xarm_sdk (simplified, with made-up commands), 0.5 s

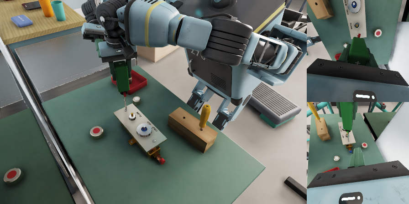R 492 -225 1099, 31 77 -55, 94 -15 31, 0. L 501 -53 1101, -2 2 -100, 93 -36 -2, 42. Base. Camera 767 456 1517, -45 -56 -69, -79 61 2
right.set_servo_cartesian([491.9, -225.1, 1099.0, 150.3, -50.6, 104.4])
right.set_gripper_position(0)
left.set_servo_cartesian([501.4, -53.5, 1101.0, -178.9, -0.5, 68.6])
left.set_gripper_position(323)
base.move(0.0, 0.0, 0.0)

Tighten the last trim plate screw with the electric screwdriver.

right.set_servo_cartesian([492.7, -225.3, 1098.6, 150.4, -50.7, 104.4])
left.set_servo_cartesian([501.9, -55.2, 1094.2, -179.4, -0.3, 68.5])
left.set_gripper_position(231)
base.move(0.1, -0.1, 0.0)
